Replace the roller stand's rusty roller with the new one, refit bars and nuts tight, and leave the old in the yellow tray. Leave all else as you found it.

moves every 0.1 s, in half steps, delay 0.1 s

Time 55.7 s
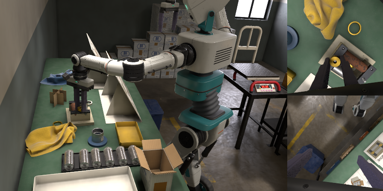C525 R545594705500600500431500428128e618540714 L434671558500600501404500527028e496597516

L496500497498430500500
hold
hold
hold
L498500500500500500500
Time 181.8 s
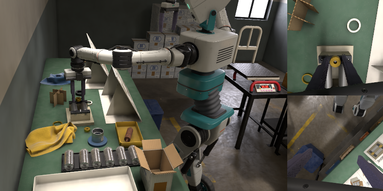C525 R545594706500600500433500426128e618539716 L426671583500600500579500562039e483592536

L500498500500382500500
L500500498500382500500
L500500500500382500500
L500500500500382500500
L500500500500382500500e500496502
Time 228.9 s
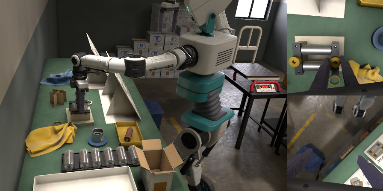C525 R545594706500600500433500426128e618542715 L434671557500600500539500408028e497594518

L500500500498540500500
hold
hold
L500500498500502500515
hold
hold
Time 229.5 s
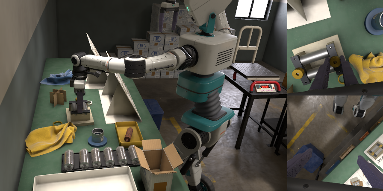C525 R545594706500600500433500426128e618542715 L434671557500600500512500401028e497594519

hold
hold
hold
L500500502
hold
hold
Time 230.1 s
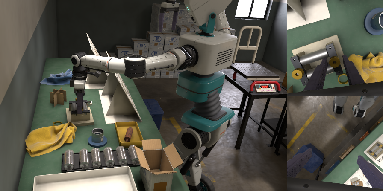C525 R545594706500600500433500426128e618542715 L434672557500600500512499401044e497594519

hold
Re501488504 L500486500e500484500
L502468500500500500540
L510448500500500500540
L520434502500500500540
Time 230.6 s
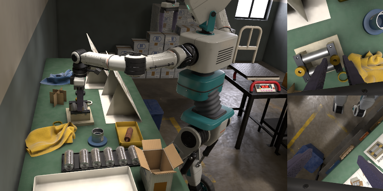C525 R545594706500600500433500426128e618540716 L434667557500600500512500401044e497592518

L534424505500500500540
L546424506500500498523
L550428507
L545438508
L532454505
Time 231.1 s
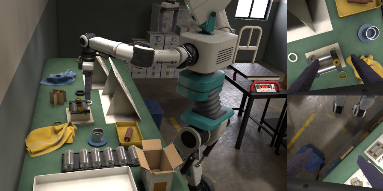C525 R545594706500600500433500426128e618540716 L445647559500600500512500401090e504581515

L522470503
L510486500
hold
L500500500
hold
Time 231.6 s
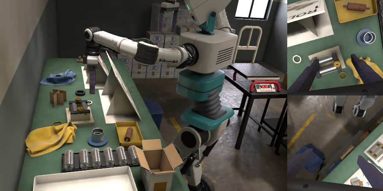C525 R545594706500600500433500426128e618540716 L448642559501600500512500401090e507577513

hold
hold
hold
hold
hold
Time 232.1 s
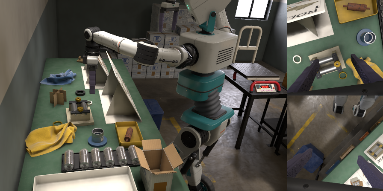C525 R545594706500600500433500426128e618540716 L448642559501600500512500401090e507577513

hold
hold
hold
hold
hold
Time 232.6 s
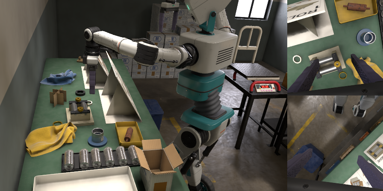C525 R545594706500600500433500426128e618540716 L448642559501600500512500401090e507577513

done
